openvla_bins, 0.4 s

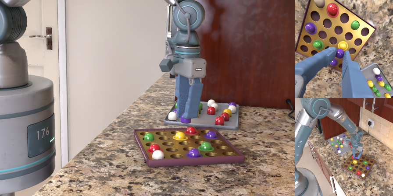R 94 39 1075, -3 97 24, -40 -23 89, 23. Camera 361, 2 -97 -23

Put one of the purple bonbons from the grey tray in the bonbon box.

102 149 74 129 124 126 63
